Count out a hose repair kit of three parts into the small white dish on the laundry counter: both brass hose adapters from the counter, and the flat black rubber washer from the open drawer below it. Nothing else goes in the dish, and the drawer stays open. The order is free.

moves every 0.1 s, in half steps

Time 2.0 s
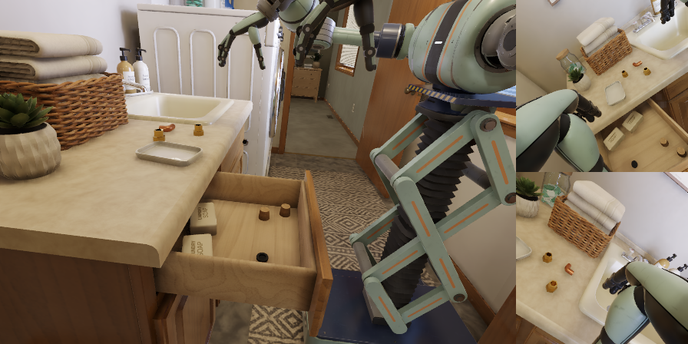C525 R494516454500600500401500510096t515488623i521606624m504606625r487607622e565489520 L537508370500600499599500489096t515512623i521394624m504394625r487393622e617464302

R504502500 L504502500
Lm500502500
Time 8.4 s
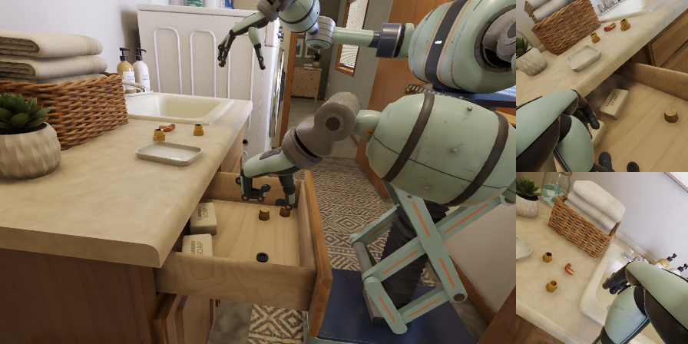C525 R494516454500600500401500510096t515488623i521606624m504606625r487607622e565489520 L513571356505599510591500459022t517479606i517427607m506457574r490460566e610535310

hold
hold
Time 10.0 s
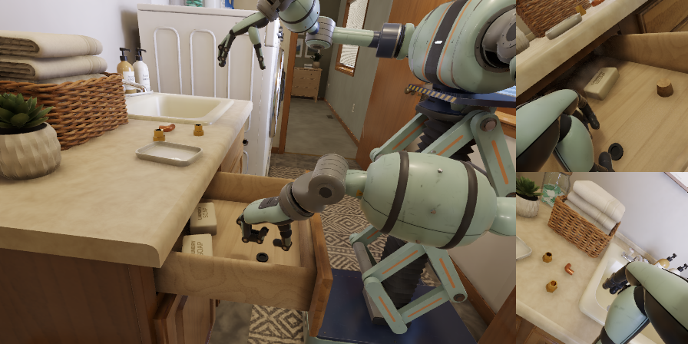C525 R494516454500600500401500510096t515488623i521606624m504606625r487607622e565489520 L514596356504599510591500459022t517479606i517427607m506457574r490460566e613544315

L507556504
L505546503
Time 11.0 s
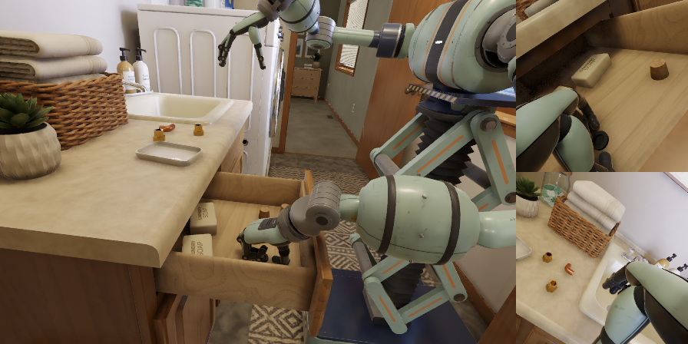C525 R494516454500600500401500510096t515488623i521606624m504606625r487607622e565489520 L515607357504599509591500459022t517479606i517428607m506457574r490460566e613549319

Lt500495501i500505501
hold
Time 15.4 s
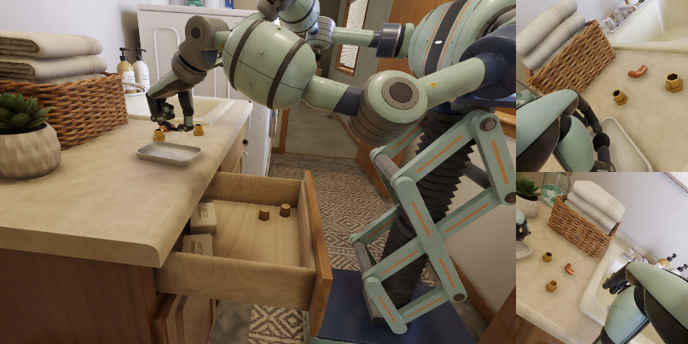C525 R494516454500600500401500510096t515488623i521606624m504606625r487607622e565489520 L462550390501600500591499458011t517472607i518437608m506456565r490458558e559523354

hold
hold
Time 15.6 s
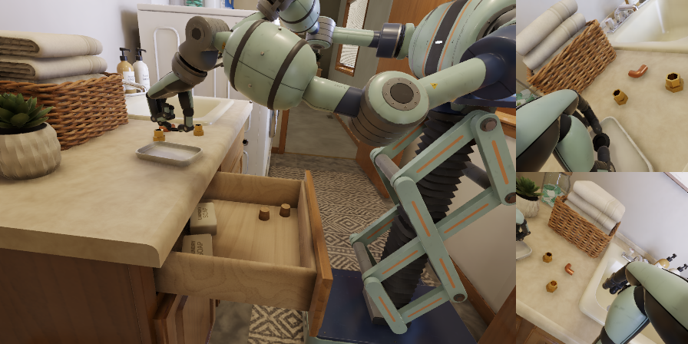C525 R494516454500600500401500510096t515488623i521606624m504606625r487607622e565489520 L462551390500600500591500458011t517472607i518437608m506456565r490458558e559524354

L502502501
hold
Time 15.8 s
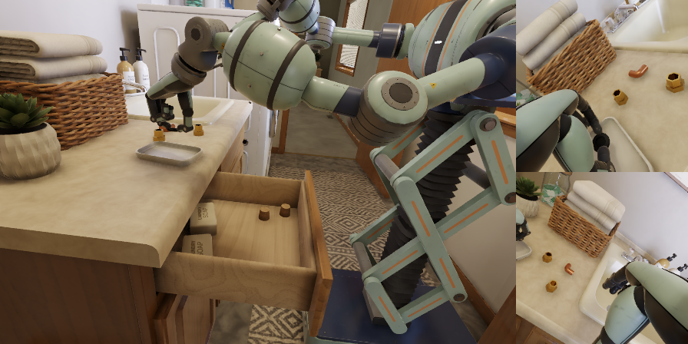C525 R494516454500600500401500510096t515488623i521606624m504606625r487607622e565489520 L461551390500600500591500458011t517472607i518437608m506456565r490458558e559524354

L504500500
hold
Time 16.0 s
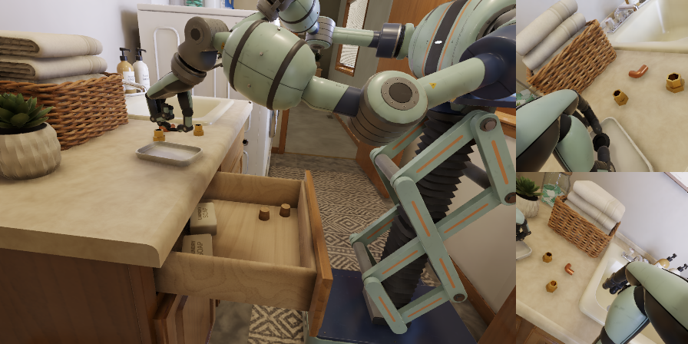C525 R494516454500600500401500510096t515488623i521606624m504606625r487607622e565489520 L461551390500600500591500458011t517472607i518437608m506456565r490458558e559524354

hold
L502526501
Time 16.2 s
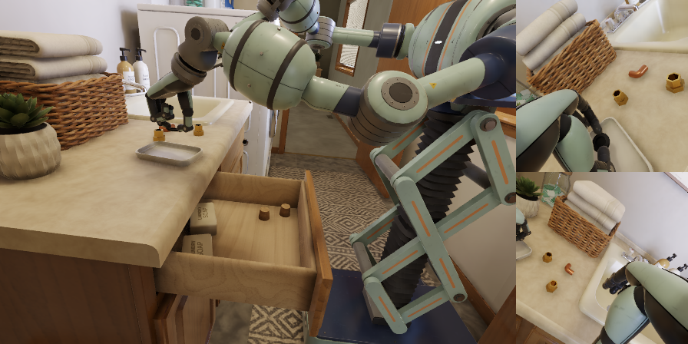C525 R494516454500600500401500510096t515488623i521606624m504606625r487607622e565489520 L461551390500600500591500458011t517472607i518437608m506456565r490458558e559524354

L498550499
L498554499
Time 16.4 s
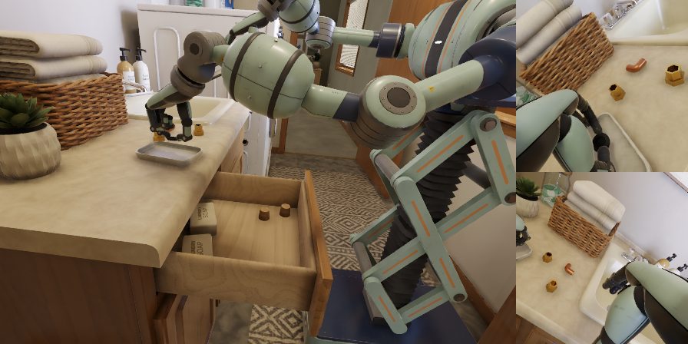C525 R494516454500600500401500510096t515488623i521606624m504606625r487607622e565489520 L460557390501600500591500458011t517472607i518437608m506456565r490458558e560525355

L501546498499500502500
L504534500
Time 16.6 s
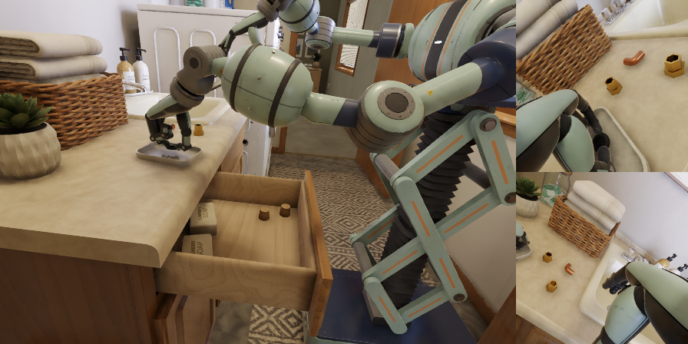C525 R494516454500600500401500510096t515488623i521606624m504606625r487607622e565489520 L460562390500600500591500458011t517472607i518437608m506456565r490458558e560527356

L504524500
L506512501
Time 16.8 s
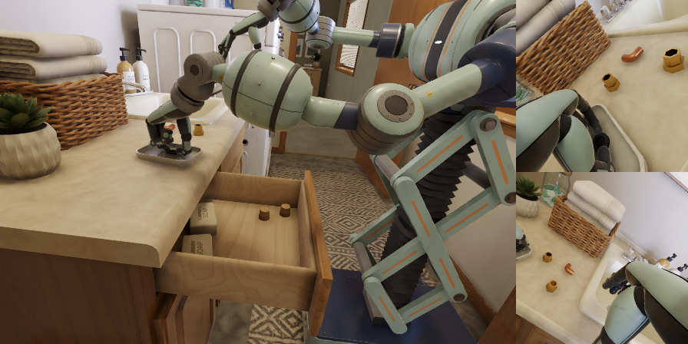C525 R494516454500600500401500510096t515488623i521606624m504606625r487607622e565489520 L460564390500600500591500458011t517472607i518437608m506456565r490458558e561528356

hold
hold
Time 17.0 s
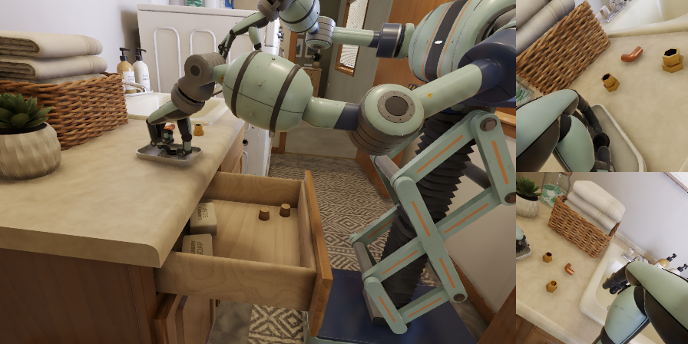C525 R494516454500600500401500510096t515488623i521606624m504606625r487607622e565489520 L460564390500600500591500458011t517472607i518437608m506456565r490458558e561528356

hold
Li500502499
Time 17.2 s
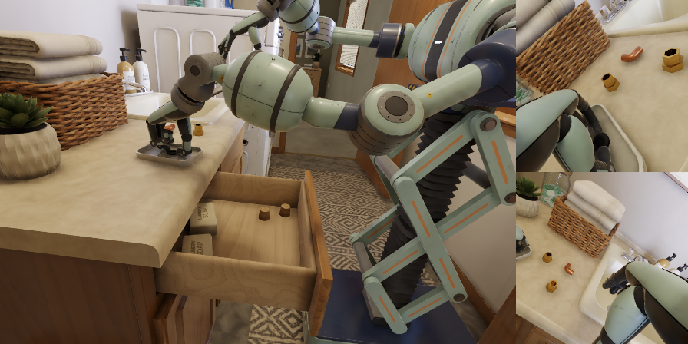C525 R494516454500600500401500510096t515488623i521606624m504606625r487607622e565489520 L460564390500600500591500458011t517472607i518437608m506456565r490458558e561528356

Lt500499500i500501500
Lt500501500i500499500
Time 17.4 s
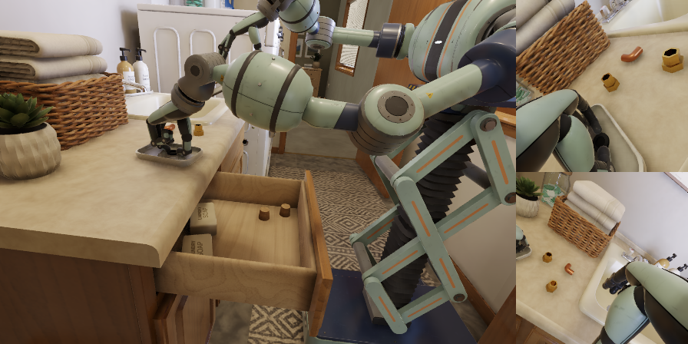C525 R494516454500600500401500510096t515488623i521606624m504606625r487607622e565489520 L460564390500600500591500458011t517472607i518436608m506456565r490458558e561528356

hold
Lt500502500i500498500
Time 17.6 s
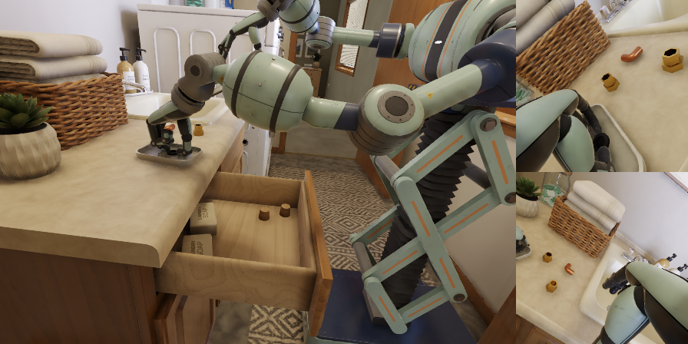C525 R494516454500600500401500510096t515488623i521606624m504606625r487607622e565489520 L460564390500600500591500458012t517473607i518436608m506456565r490458558e561528356

Lt500502500
Lt499505500i499494500
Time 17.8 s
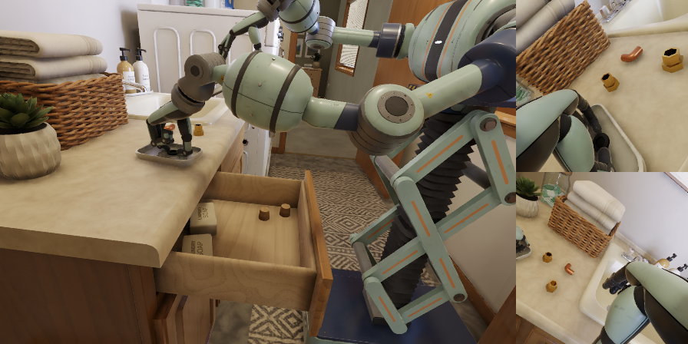C525 R494516454500600500401500510096t515488623i521606624m504606625r487607622e565489520 L460564390500600500591500458014t517475607i518435608m506456565r490458558e561529356

Li499492500m500501505r500501504
Li499492500m500500506r500501505
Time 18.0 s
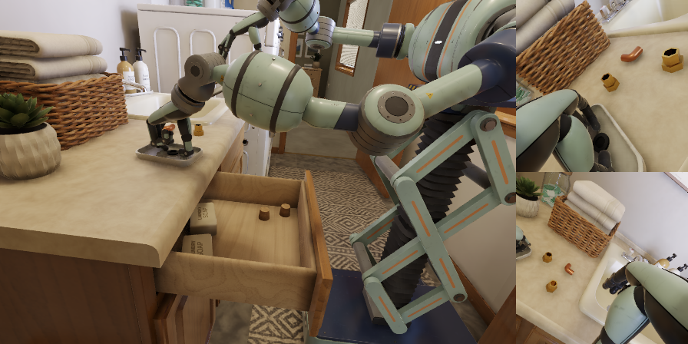C525 R494516454500600500401500510096t515488623i521606624m504606625r487607622e565489520 L460564390500600500591500458020t516478607i517430607m506456568r490459560e561529356

Lt500501500i499495500m500500506r500501506
L504490500m500500505r500501504
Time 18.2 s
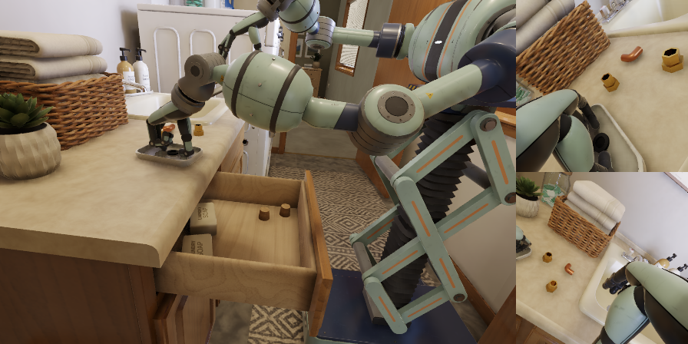C525 R494516454500600500401500510096t515488623i521606624m504606625r487607622e565489520 L460564390500600500591500458022t516478607i517427607m506456571r490459564e561529356

L504472500t500499500r500501503
L504448500t500496499i500504499m500500501r500500501
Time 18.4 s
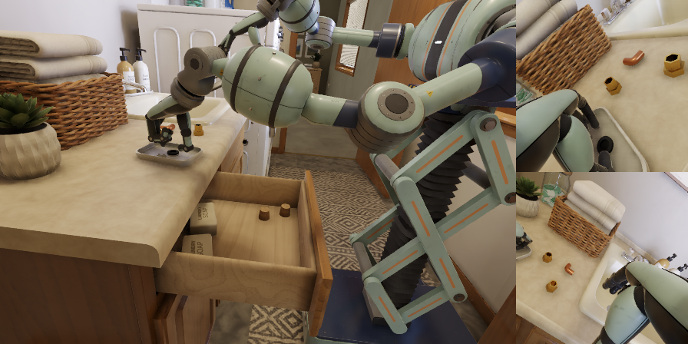C525 R494516454500600500401500510096t515488623i521606624m504606625r487607622e565489520 L460560390500600500591500458021t516478607i516426607m506456573r490460565e560528356

L504428502i501505499m500500497r500500497
L498426512502496501500t501500500i500502500m500500501r500500501
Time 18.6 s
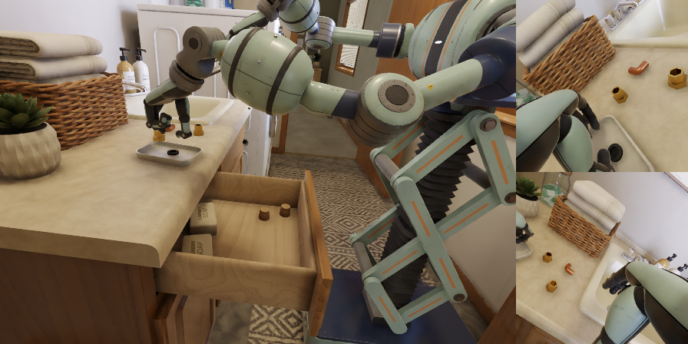C525 R494516454500600500401500510096t515488623i521606624m504606625r487607622e565489520 L460552391500600500591500459017t516475606i517430607m506456572r490460564e559524356

L489446528506484501500t501500500m500500501r500500501
L485470535508474502500t500498500i500502500m500500499r500499499
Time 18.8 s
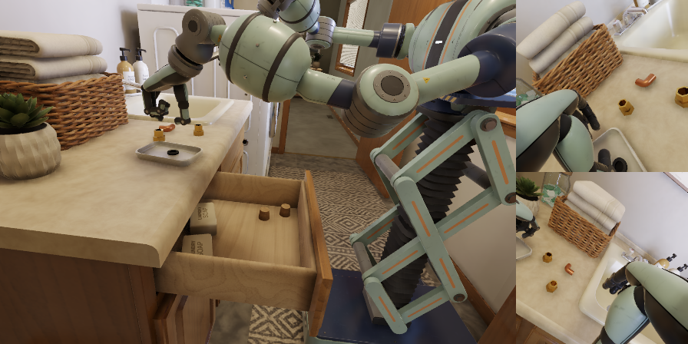C525 R494516454500600500401500510096t515488623i521606624m504606625r487607622e565489520 L458547394499600503594502466018t517476606i517429607m506456573r490460565e557521358

L484480534509470505500t500501500i500500501m500500501r500500501
L485486531511468506500
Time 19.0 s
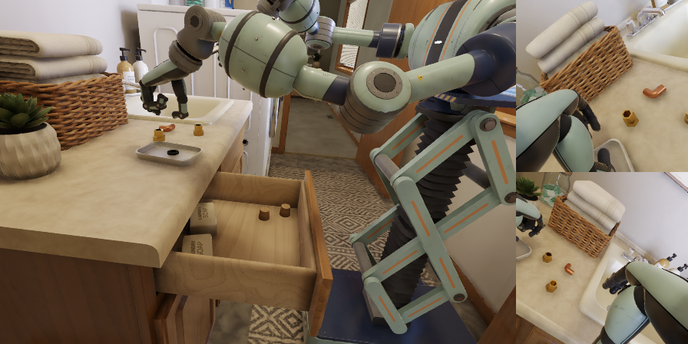C525 R494516454500600500401500510096t515488623i521606624m504606625r487607622e565489520 L455545398497600506597504477017t517475606i517430608m506457573r490460565e556521361

L487488532511466504500
L487488532510466503500
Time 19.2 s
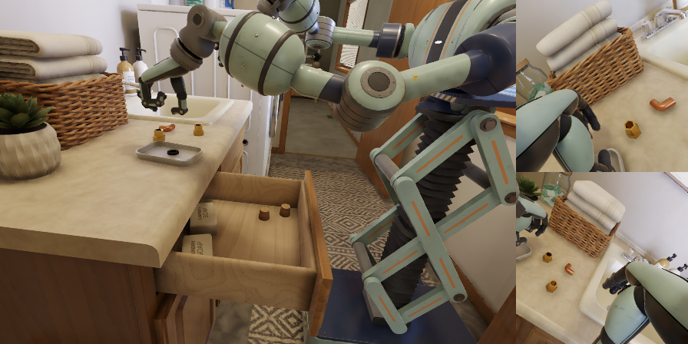C525 R494516454500600500401500510096t515488623i521606624m504606625r487607622e565489520 L453544402495599510599506490018t517477606i517430608m506457574r490460566e555521364

L487488532509466505500
L487490532511464506500
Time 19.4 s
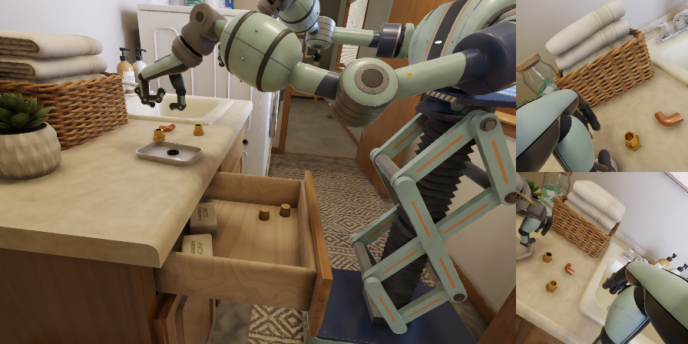C525 R494516454500600500401500510096t515488623i521606624m504606625r487607622e565489520 L451542405492599512600508504019t517477606i517430608m506457574r490460566e554520368

L489490533511466504500
L494490524508474502500
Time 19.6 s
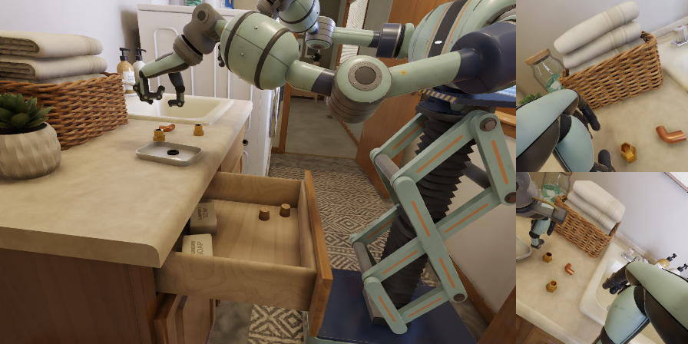C525 R494516454500600500401500510096t515488623i521606624m504606625r487607622e565489520 L449541409489598515598508517019t517477606i517430608m506457574r490460566e554519372

L501494510504488502500
hold
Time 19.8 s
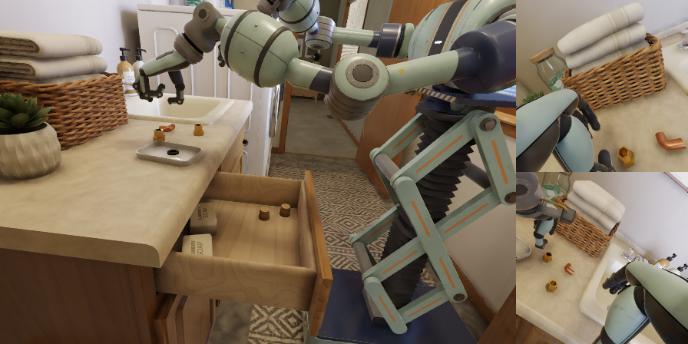C525 R494516454500600500401500510096t515488623i521606624m504606625r487607622e565489520 L449541410488598516598508520019t517477606i517430608m506457574r490460566e553518374

hold
L505502498
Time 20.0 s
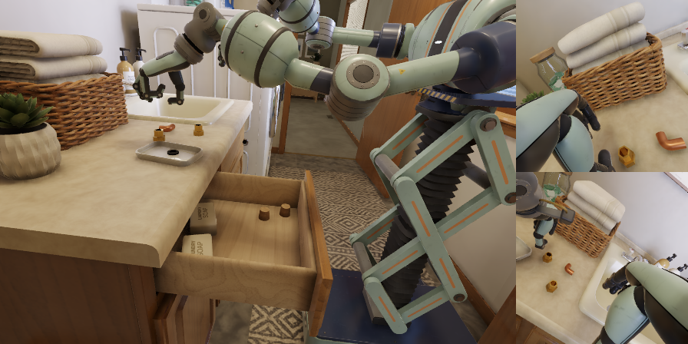C525 R494516454500600500401500510096t515488623i521606624m504606625r487607622e565489520 L449541410488598516598508520019t517477606i517430608m506457574r490460566e553519374

Lt500500502i500499502
Lt500505509i498492510
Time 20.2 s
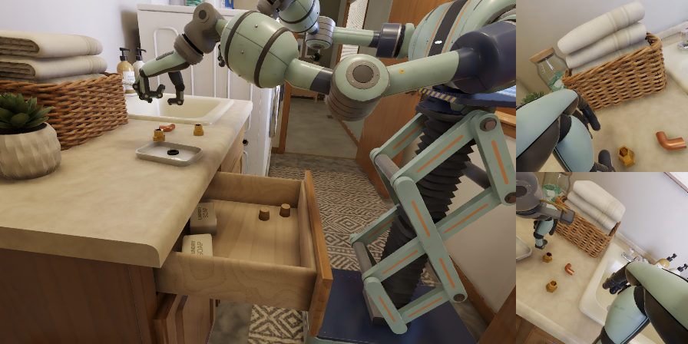C525 R494516454500600500401500510096t515488623i521606624m504606625r487607622e565489520 L449541410488598516598508520019t517477607i517429610m506457574r490460566e553519374

Lt501514516i498479516
L505500498t499525515i499472512
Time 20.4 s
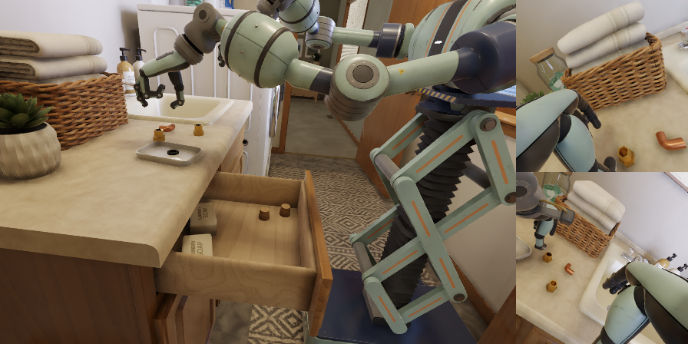C525 R494516454500600500401500510096t515488623i521606624m504606625r487607622e565489520 L449541410488598516598508520037t518487619i514413623m506457574r490460566e553519374

Lt499526508i500479505
Lt500519501
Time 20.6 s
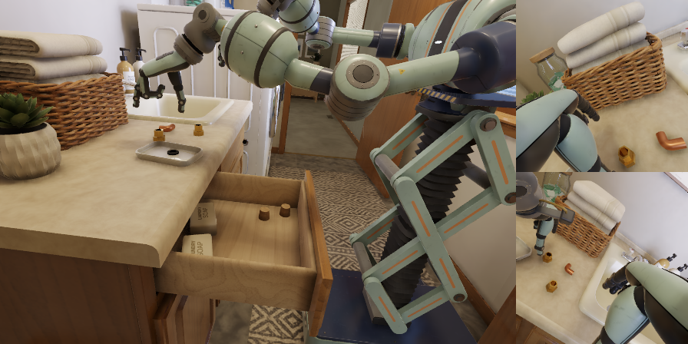C525 R494516454500600500401500510096t515488623i521606624m504606625r487607622e565489520 L448541410488598516598508519062t517505624i515398625m506457574r490460566e553519374

Lt499509499
Li501497499
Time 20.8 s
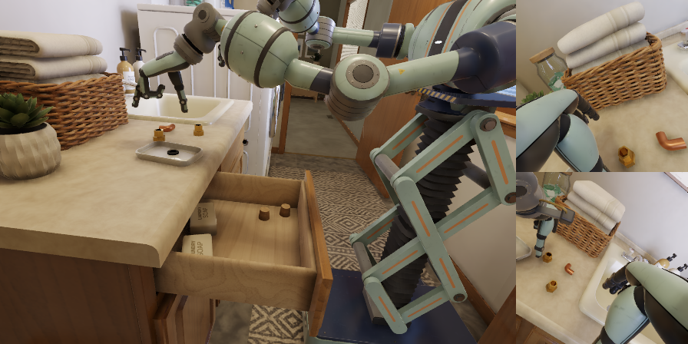C525 R494516454500600500401500510096t515488623i521606624m504606625r487607622e565489520 L448541410488598516598508519068t516510624i515398625m506457574r490460566e553519374

Lt498502500
Lt499502499i500497499
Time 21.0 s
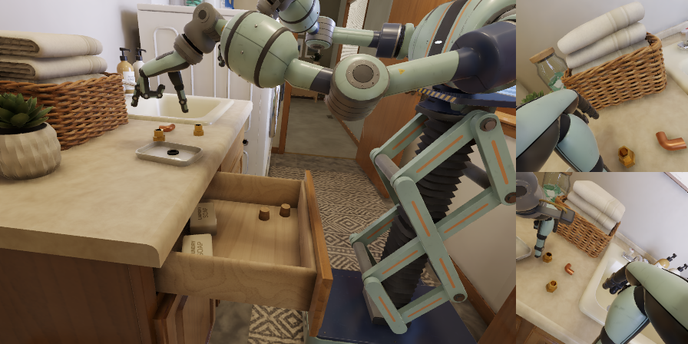C525 R494516454500600500401500510096t515488623i521606624m504606625r487607622e565489520 L448541410488598516598508519070t515511623i516395624m506457574r490460566e553519374

L504506500t500494501i500507502
L499528506t500490501i499512502
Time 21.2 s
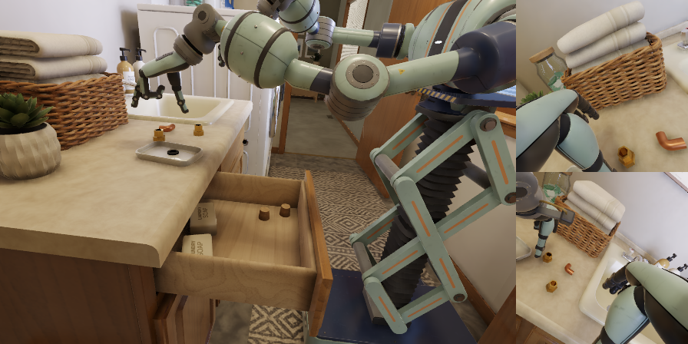C525 R494516454500600500401500510096t515488623i521606624m504606625r487607622e565489520 L448542410488598516598509520066t515509624i515399625m506457574r490460566e553519374

L495552513t500487501i500514501
L494562515t500490501i500511500
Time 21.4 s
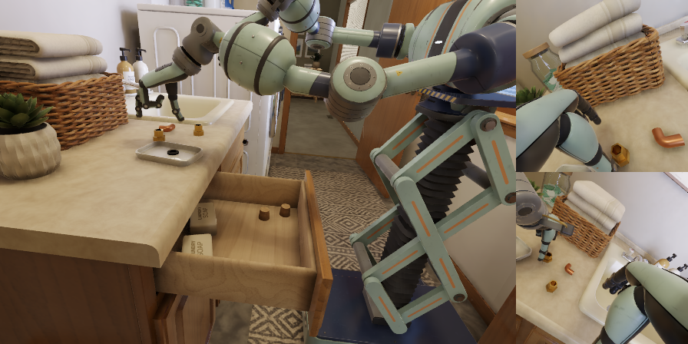C525 R494516454500600500401500510096t515488623i521606624m504606625r487607622e565489520 L447549412489598516598508519053t515501624i515409626m506457574r490460566e553520376

L496558511i500510500
L501546507i500510500
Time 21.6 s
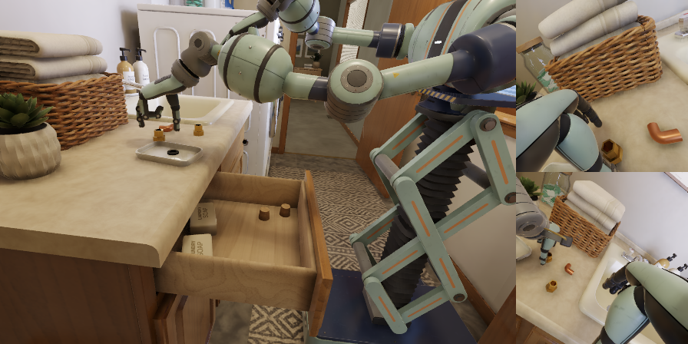C525 R494516454500600500401500510096t515488623i521606624m504606625r487607622e565489520 L445555413489598516598508519045t515496626i515415626m506457574r490460566e554521379

L504532505t500499498i500511500
L508516502t500496499i500511500
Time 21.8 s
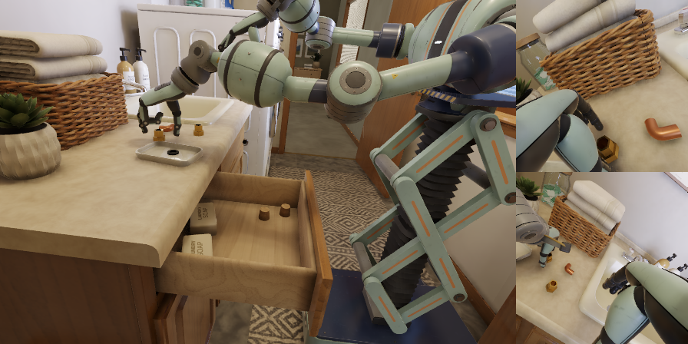C525 R494516454500600500401500510096t515488623i521606624m504606625r487607622e565489520 L445558413489598516598508519041t515495625i515422626m506457574r490460566e554521380

L509504500t500492500i500505500
Lt500490500i500504500
